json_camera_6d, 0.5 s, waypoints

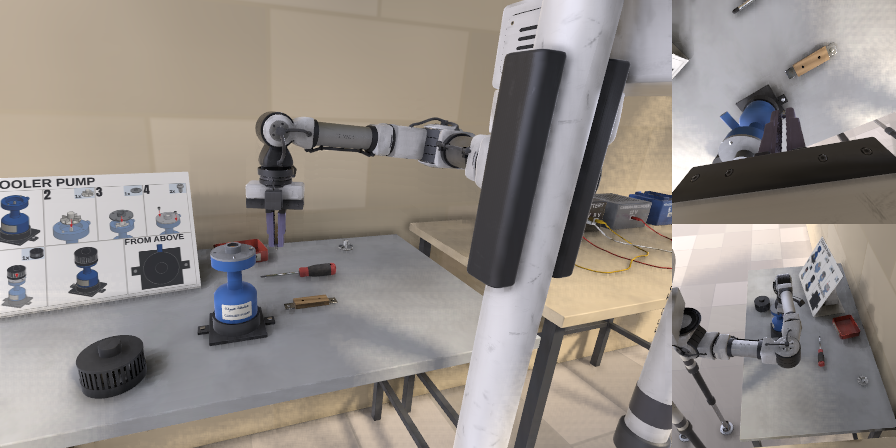R -124 34 761, -4 95 30, 100 3 4, 8. Base. Camera 441, 4 -95 -31
{"arm": {"position": [-0.124, 0.034, 0.761], "rotation": [-0.026, -0.301, 0.953, 0.999, 0.029, 0.037], "gripper": 0.008}, "base": [0.000, 0.000, 0.000]}

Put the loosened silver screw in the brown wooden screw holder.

{"arm": {"position": [-0.089, 0.081, 0.802], "rotation": [0.870, -0.116, 0.480, 0.492, 0.277, -0.825], "gripper": 0.005}, "base": [0.000, 0.000, 0.000]}
